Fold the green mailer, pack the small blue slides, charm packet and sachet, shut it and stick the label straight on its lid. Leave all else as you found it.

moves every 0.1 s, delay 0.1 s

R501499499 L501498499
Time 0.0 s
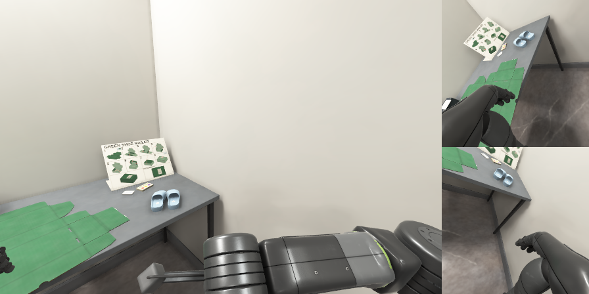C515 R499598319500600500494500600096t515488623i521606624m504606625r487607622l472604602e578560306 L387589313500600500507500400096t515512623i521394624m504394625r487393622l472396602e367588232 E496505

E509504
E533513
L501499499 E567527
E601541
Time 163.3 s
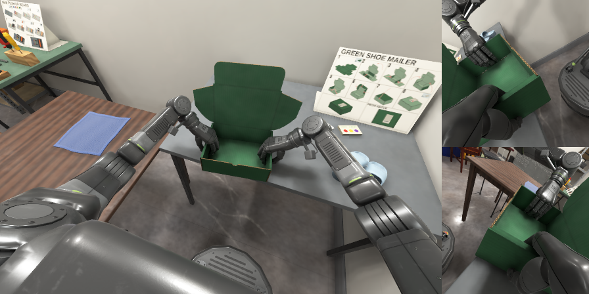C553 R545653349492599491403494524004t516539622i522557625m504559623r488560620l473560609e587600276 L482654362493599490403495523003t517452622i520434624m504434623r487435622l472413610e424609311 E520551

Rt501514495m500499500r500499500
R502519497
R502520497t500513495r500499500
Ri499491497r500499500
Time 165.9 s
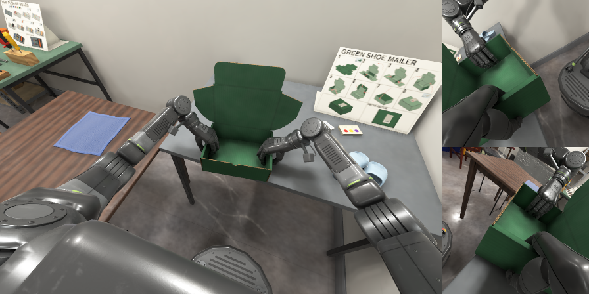C553 R545655349493600494403494524009t517535622i522558625m504559623r488561621l470561609e587601275 L482654361493599490403495523003t517452622i520434624m504434623r487434622l472413610e424609310 E520551

R505497493495502501500 L502497499500501500500
R507497488497504502500 L506497498500503500500
R510499483498507502500t501503499 L511498497500505500500
R512500479499508501500i500498500 L514499495500507500500
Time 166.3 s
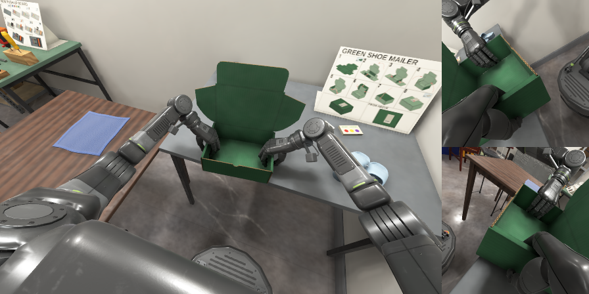C553 R547653345492599490404495527007t516537622i522559625m504560624r488561621l471561609e589602272 L483653360493599490404496527003t517452622i520434624m504434624r487434622l472413610e424609309 E520551

R513500477499509501500 L516499495500508501500
R512500478499509501500i500498499 L515499496500507501500
R510499481499507501500t501502499i500498499 L513499496500506500500
R506499489499505501500
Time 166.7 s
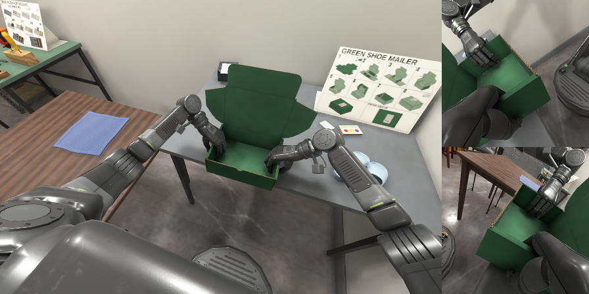C553 R551653337492599491407496537007t516537622i522559625m504560624r488561621l472562609e597606262 L489653359492599491407495537003t517452622i520434624m504434624r487434622l472413610e429608312 E520551

R503500495t502501499
Lt502468478
Ri500497499m500499499 L499500499
Rt501501500 B501500500
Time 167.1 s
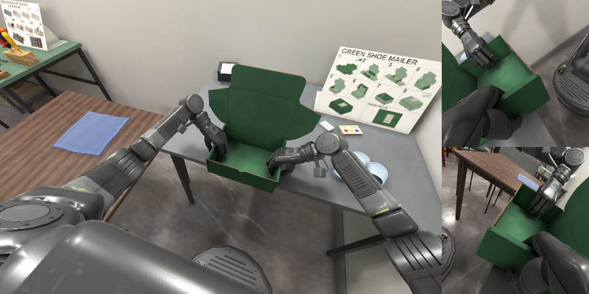C553 R551653336491599491408495540007t517537621i522559625m504560624r488561621l472562609e599607259 L491653359492599492408496539003t517452622i520434624m504434624r487434622l472413610e431608313 E520551

Ri499497499 B507500500
B519500500
B532500500
B543500500
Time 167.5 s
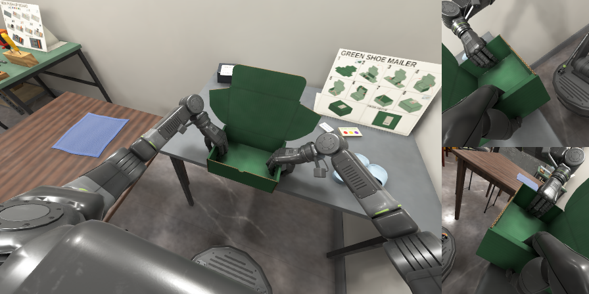C552 R552653336491599491408495540007t518536622i521558625m504560623r488561621l472562609e599607260 L491653359492599492408496539003t517452622i520434624m504434624r487434622l472413610e431609313 E521551

B552501500
Rt500501500m500499500 B556501501
R502500500500500501500t500500501i500497499 L499500501 B554501501
B549500500
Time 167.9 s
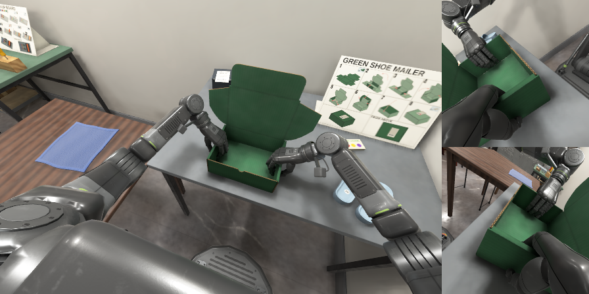C553 R551653336491599491408495540007t518536622i521558625m504560623r488561621l472562609e599607259 L491653359492599492408496539003t517452622i520434624m504434624r487434622l472413610e431608313 E520551

B542500500
B531500500
Rt500501499i500497499 B518500500
hold
